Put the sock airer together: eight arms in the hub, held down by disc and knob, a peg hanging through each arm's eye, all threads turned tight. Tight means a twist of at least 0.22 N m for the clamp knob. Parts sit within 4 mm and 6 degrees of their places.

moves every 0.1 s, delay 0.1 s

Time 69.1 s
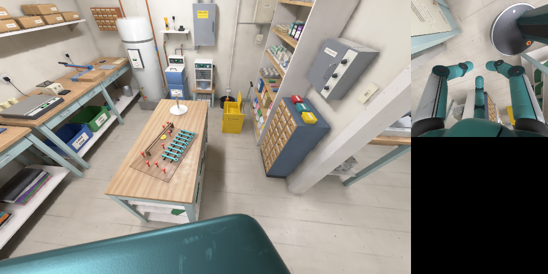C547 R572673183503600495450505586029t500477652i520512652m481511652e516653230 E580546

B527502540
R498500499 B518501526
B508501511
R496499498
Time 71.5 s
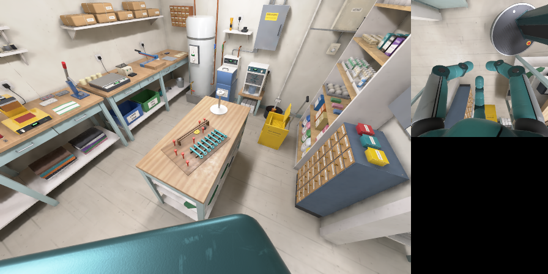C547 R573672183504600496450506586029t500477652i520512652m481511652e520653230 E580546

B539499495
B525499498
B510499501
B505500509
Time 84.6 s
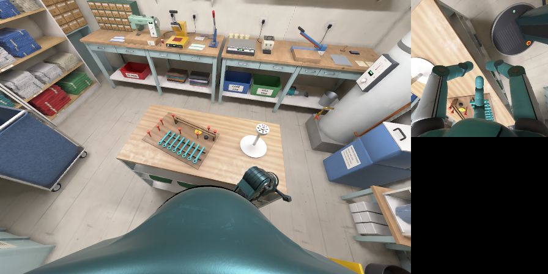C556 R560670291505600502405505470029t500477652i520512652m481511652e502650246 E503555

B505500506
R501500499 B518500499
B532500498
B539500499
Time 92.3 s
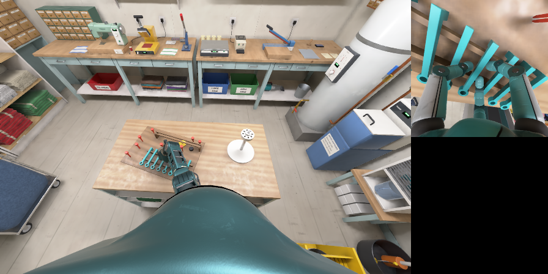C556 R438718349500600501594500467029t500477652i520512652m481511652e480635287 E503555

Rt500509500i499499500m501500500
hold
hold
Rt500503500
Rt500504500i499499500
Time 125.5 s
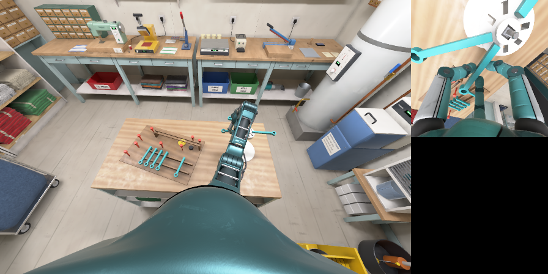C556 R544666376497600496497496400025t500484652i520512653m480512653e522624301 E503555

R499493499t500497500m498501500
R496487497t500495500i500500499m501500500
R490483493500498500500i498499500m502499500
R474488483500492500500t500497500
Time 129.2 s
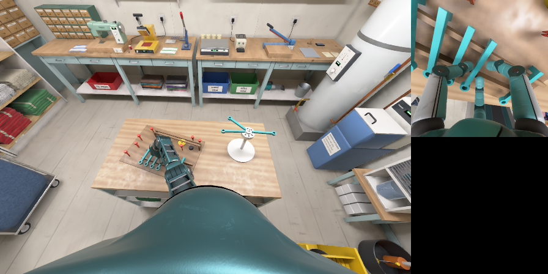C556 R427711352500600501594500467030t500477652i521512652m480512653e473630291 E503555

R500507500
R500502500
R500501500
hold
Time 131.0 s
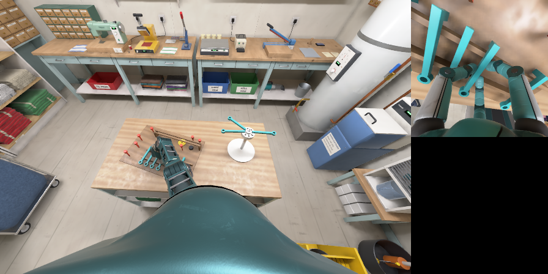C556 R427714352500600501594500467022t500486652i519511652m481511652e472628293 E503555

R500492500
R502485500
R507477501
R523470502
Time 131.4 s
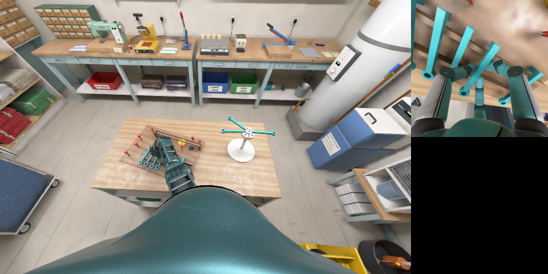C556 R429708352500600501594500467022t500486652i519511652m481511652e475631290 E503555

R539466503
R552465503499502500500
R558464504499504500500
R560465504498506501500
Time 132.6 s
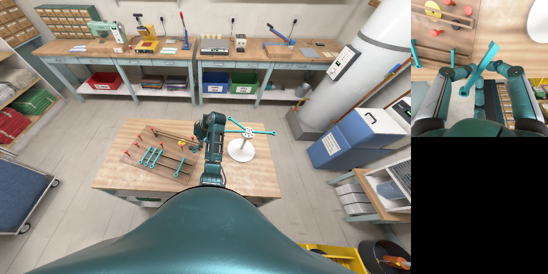C556 R501666358495600498578502437022t500486652i519511652m481511652e507636289 E503555

R565475506498510500500
R566477505498509500500
R565480505499507500500
R565485505
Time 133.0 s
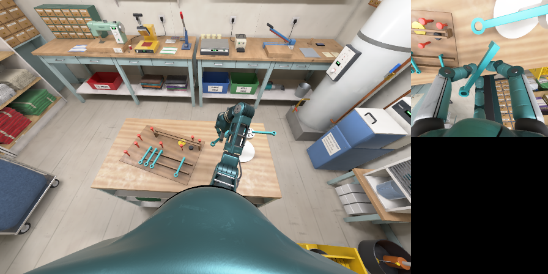C556 R525657360494600496569501428022t500486652i519511652m481511652e518631294 E503555

R561492504500501499500
R545502503
R526509502
R511510501
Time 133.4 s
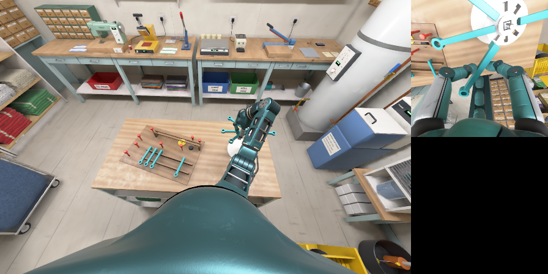C556 R548656361494600495568500427022t500486652i519511652m481511652e532621298 E503555

R503507501
hold
hold
hold
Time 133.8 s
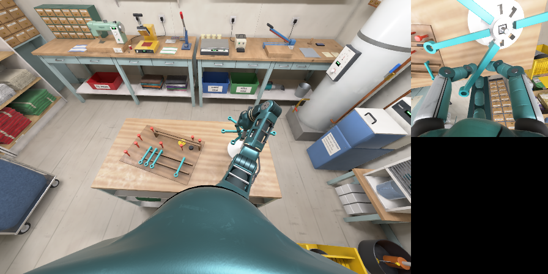C556 R550657362495600496568500427022t500486652i519511652m481511652e533621298 E503555

hold
hold
R499503500499500498500
R499506501498501496500
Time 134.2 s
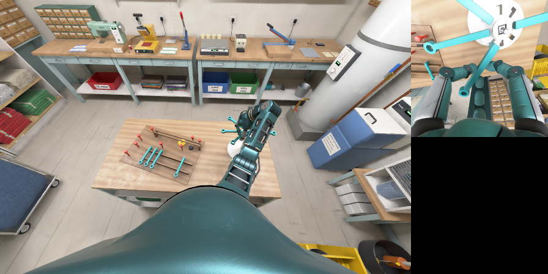C556 R550658362496600495568499427022t500486652i519511652m481511652e532622298 E503555

R499506501
R499505501500500499500
R500504500
R500503500
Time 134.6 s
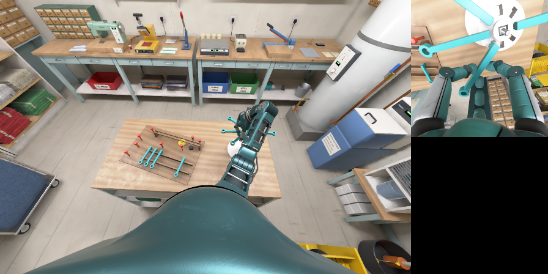C556 R549660362499600494567497426022t500486652i519511652m481511652e531622298 E503555

R501503500
R501503501
hold
hold
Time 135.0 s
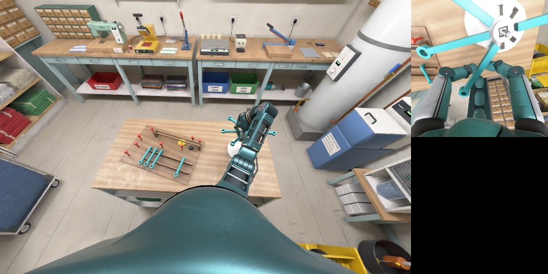C556 R550661362499600494567497426022t500486652i519511652m481511652e531622298 E503555

R500500500
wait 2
R499504499501500499500
R499507499502500499500
R499509499502499499500
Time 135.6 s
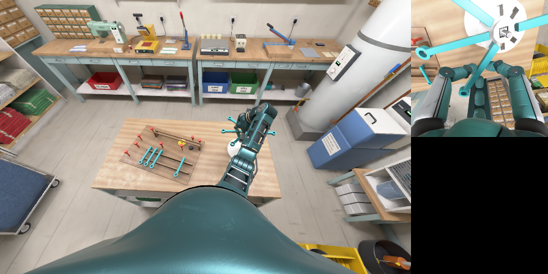C556 R550663362500600496567497426022t500486652i519511652m481511652e530624297 E503555

R500508499502498499500
R500507499501499499500
R500505499
R500502499500500499500
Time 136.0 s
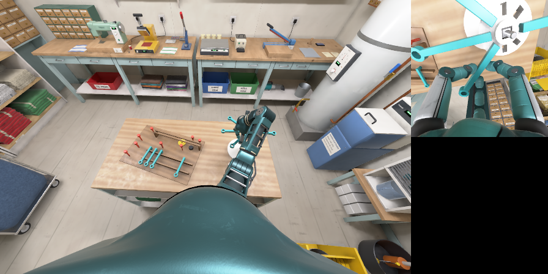C556 R550666362501600497568497427022t500486652i519511652m481511652e529625295 E503555

hold
R499500500
hold
hold
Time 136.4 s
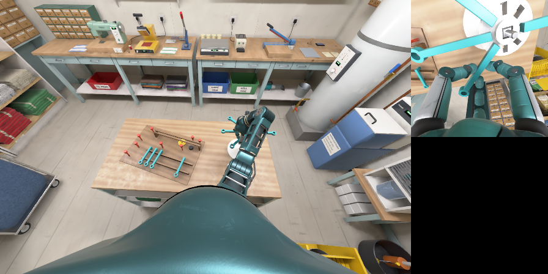C556 R550666362502600497568497427021t500486652i519511652m481511652e529626295 E503555

hold
Rt500500501i500500501m500500501
R500500500500499500500t500501500i499500500m501500500
Rt500499500i501500500m499500500
R500500500500500500500t500499499i501501499m499501499
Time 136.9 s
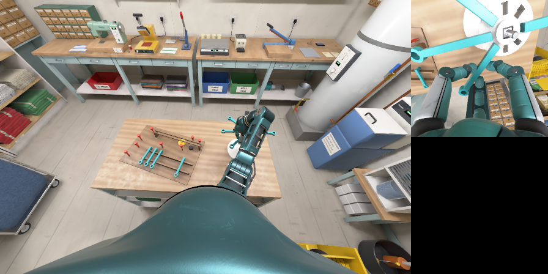C556 R550666362502600497569497427023t500485653i519511653m481511653e529626295 E503555

Rt500498499i502501499m498501499
R500499500t500498499i503502500m497502500
R500496500t500498500i503502500m498501500
R500492500t500497500i502501500m500500501
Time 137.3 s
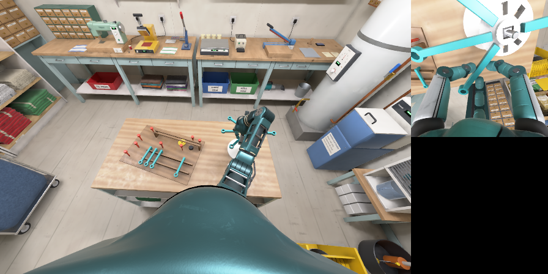C556 R550666362502600497569497427027t500483652i521512652m479512652e529626295 E503555

R499485500501499500500t500495500i499500500m502499500
R496479501502497499500t500496500i498499500
R485476503508487496500
R472479505516477493500
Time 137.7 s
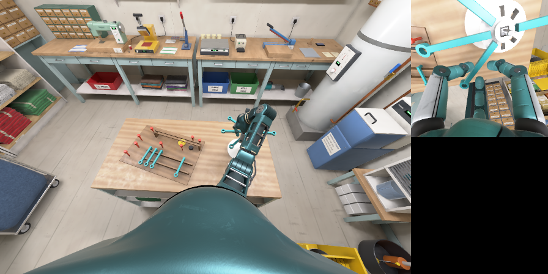C556 R549660362502600499570498429030t500478652i522513652m480512652e529625296 E503555

R465489503522472489500t500499500
R462500501526470486500
R461509498525467484500
R461513498521466482500
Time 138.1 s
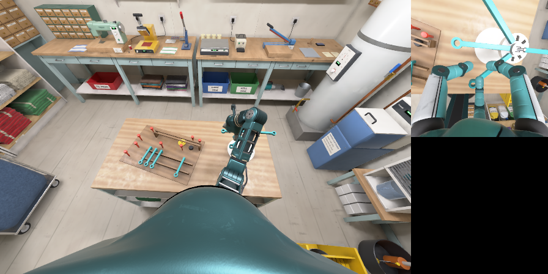C556 R536655364512594532592502461030t500477652i521512652m480511652e521634287 E503555

R462516498517465479500
R462518497513464477500
R462520495510464476500
R463520495507464475500
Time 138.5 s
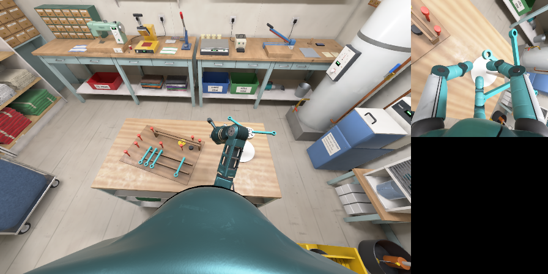C556 R517662364512576564595472515030t500477652i521512652m480511652e508644272 E503555

R464520493504464473500
R465520493502465472500
R465521492501465472500
R465521492500465471500
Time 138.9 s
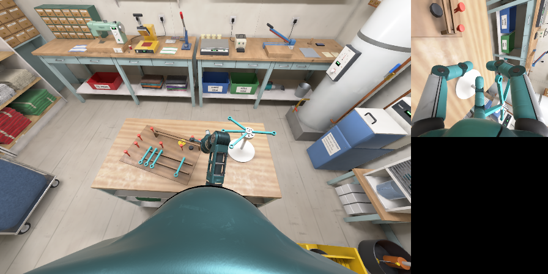C556 R504669361506568573564442550030t500477652i521512652m480511652e503646268 E503555

R465522490500466471500
R465522489500466471500
R466523488499466471500
R466523488498466471500
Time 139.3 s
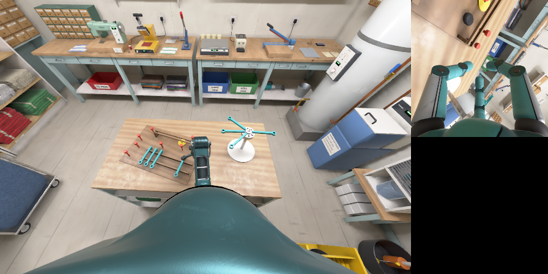C556 R487680357496567574495426567030t500477652i521512652m480511652e496647263 E503555

R464524487496466472500
R464524486493467473500
R466523486488468475500
R469522487484471478500
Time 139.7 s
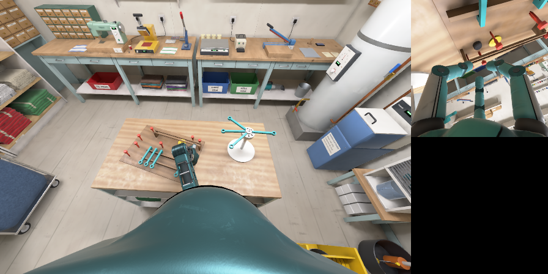C556 R471691350490576564436446554030t500477652i521512652m480511652e490647264 E503555

R471522487480474480500
R472522488477477482500
R478519491476484485500
R485515494477491489500
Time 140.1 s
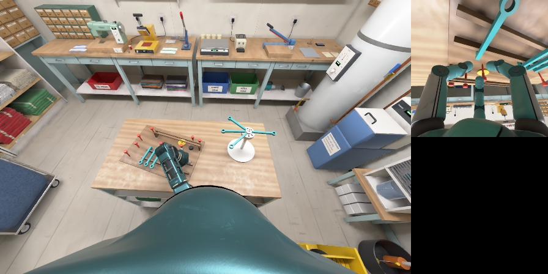C556 R459701344496593535408482535030t500477652i521512652m480511652e479641276 E503555

R492511497482496493500
R497508498489499496500
R500506499495500498500
R500505499
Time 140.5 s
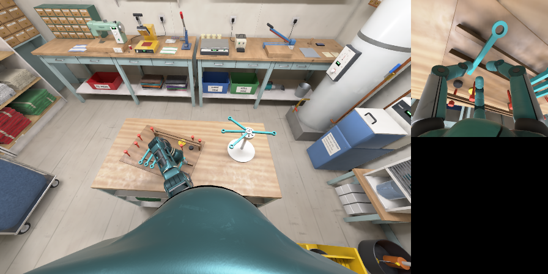C556 R457705342504599515405499532030t500477652i521512652m480511652e473634285 E503555

hold
R500501500
hold
hold
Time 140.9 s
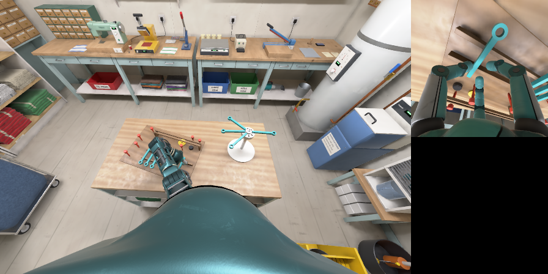C556 R457706342504599513405500532030t500477652i521512652m480511652e472633286 E503555

hold
R501505500500501500500
R501511501499501500500
R500515501
R500516501
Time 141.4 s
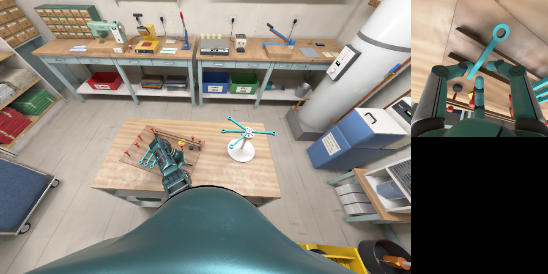C556 R457709343504599513406500533030t500477652i521512652m480511652e471631289 E503555

R500513500
R500507500
hold
hold
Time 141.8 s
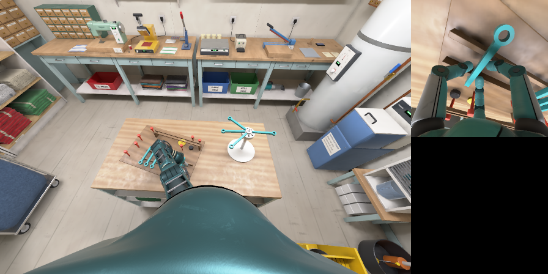C556 R457714342504599512406500533030t500477652i521512652m480511652e470629290 E503555

R500500500
hold
Rt500508500i498499500m501499500
Rt500509500
hold
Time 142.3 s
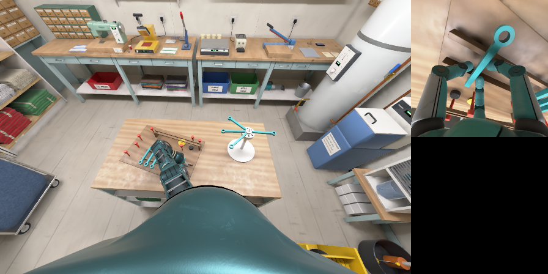C556 R457714342504599512406500533029t500478652i520512652m480511652e470629290 E503555

hold
Rt500504500
Rt500505500i499499501
Rt500506500m501499501
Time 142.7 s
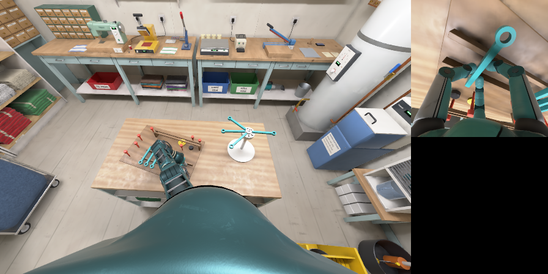C556 R457714342504599513406500533023t500485653i519511652m481511652e470629290 E503555

Rt500506499m502499501
Rt500506497i498499500m503498500
Rt500505496i497498500
Rt500505495i497498499m504498498
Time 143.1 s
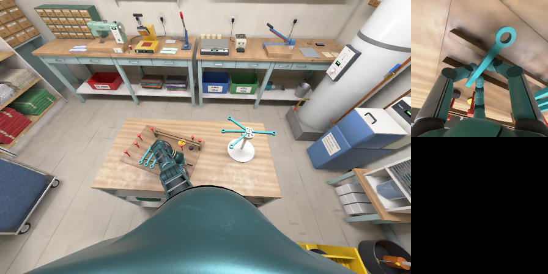C556 R457714343504599513406500533022t500486653i519511654m481511654e469629291 E503555

hold
hold
R500497500
R500493500
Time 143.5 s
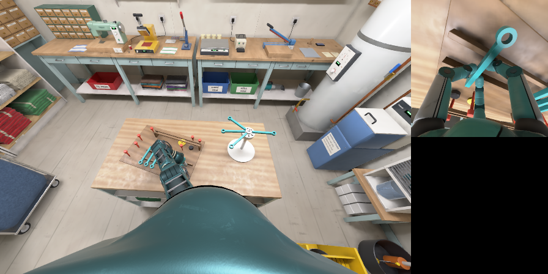C556 R457714342504599512406500533021t500486652i519511653m481511653e470629290 E503555

R501487500501500500500
R503483500502500501500
R507482500507499502500
R513483501511497504500
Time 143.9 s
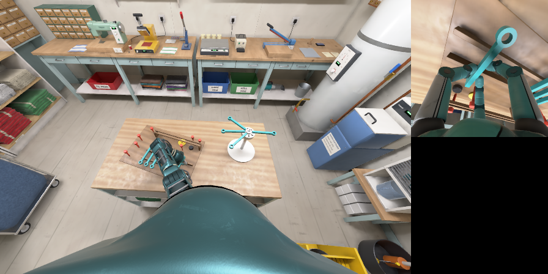C556 R457708343503599515406498533021t500486652i519511653m481511653e472632287 E503555

R521481501510495503500
R529477503507492500500
R538471506504487497500
R547466508500483495500
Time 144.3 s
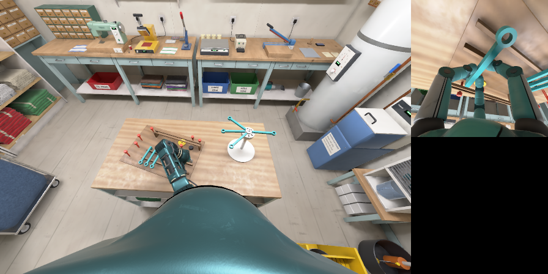C556 R470697345498596528402493520021t500486652i519511653m481511653e484643274 E503555

R552464508495480494500
R554464509491477493500
R555464509489476494500
R555464509488475496500
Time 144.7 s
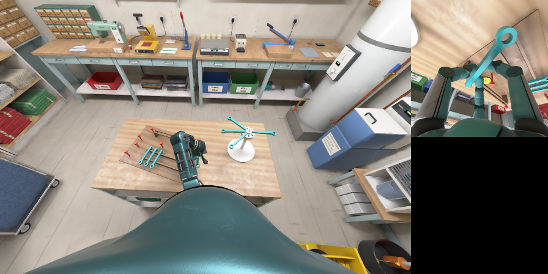C556 R492681348499599516401501488021t500486652i519511653m481511653e491643275 E503555

R556465509491475497500
R557467509495475498500
R557468508498476499500
R557468508499478500500
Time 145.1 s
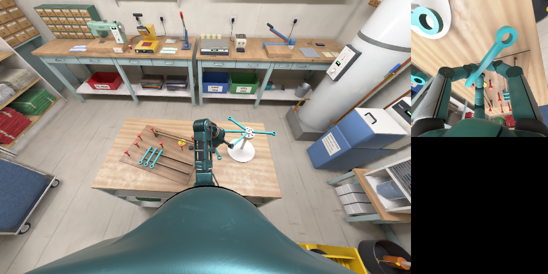C556 R514669351497600507410500457021t500486652i519511653m481511653e498641280 E503555

R558470508500480500500
R559472509500483500500
R560474509500489500500
R561476509500495500500
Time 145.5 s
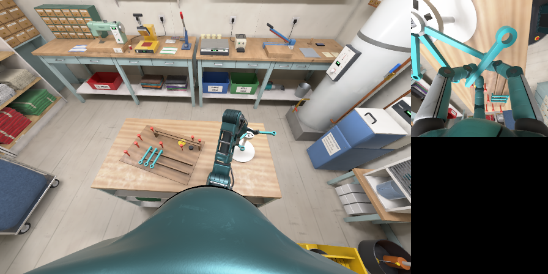C556 R542655355495600505425499433021t500486652i519511653m481511653e515635289 E503555

R563481509
R562487508
R560498508
R553510507
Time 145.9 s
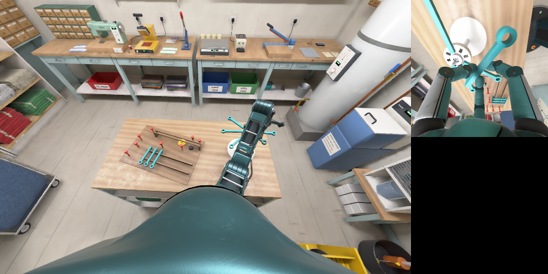C556 R568649359494600504426499432021t500486652i519511653m481511653e530625295 E503555

R534518505
R514520503501500499500
R502516501
R499509500
